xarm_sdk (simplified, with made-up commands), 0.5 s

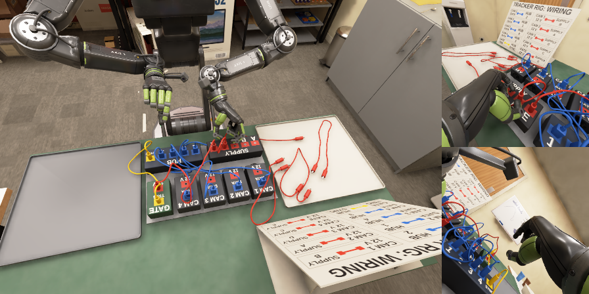R 496 -86 173, 85 -14 -51, 53 29 80, 19, tips 15 23 124, 15 70 125, 6 44 75, -10 40 66, -22 39 59. L 536 100 67, 64 -30 -71, -48 -88 -6, 12, tips 18 -28 107, 17 -65 109, 7 -44 65, -10 -42 57, -22 -42 52. Base. Camera 918 -28 625, -54 16 -82, 21 98 5
right.set_servo_cartesian([496.3, -85.5, 172.8, 122.8, 18.5, 92.1])
right.set_gripper_position(170)
right.move_thumb(15.1, 22.7, 124.4)
right.move_index(15.4, 69.8, 125.1)
right.move_middle(6.0, 43.8, 74.5)
right.move_ring(-9.5, 40.3, 65.6)
right.move_little(-21.7, 39.4, 59.5)
left.set_servo_cartesian([536.3, 100.5, 66.7, -175.1, -44.5, -32.0])
left.set_gripper_position(104)
left.move_thumb(18.0, -27.8, 106.8)
left.move_index(17.3, -64.9, 108.9)
left.move_middle(6.5, -44.1, 65.1)
left.move_ring(-10.0, -42.5, 56.8)
left.move_little(-22.0, -41.8, 52.0)
base.move(0.0, 0.0, 0.0)

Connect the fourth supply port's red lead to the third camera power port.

right.set_servo_cartesian([496.0, -85.3, 173.0, 122.8, 18.6, 92.1])
right.set_gripper_position(167)
right.move_thumb(15.2, 22.6, 124.0)
right.move_index(14.9, 70.0, 125.0)
right.move_middle(5.9, 43.0, 74.6)
right.move_ring(-9.5, 39.9, 65.5)
right.move_little(-21.5, 39.3, 59.5)
left.set_servo_cartesian([511.5, 115.5, 122.0, -175.2, -44.5, -32.0])
left.set_gripper_position(106)
left.move_thumb(17.0, -27.8, 106.7)
left.move_index(17.4, -66.1, 107.9)
left.move_middle(6.5, -43.4, 73.4)
left.move_ring(-9.9, -39.2, 64.3)
left.move_little(-21.2, -39.2, 58.4)
base.move(0.1, 0.1, 0.0)
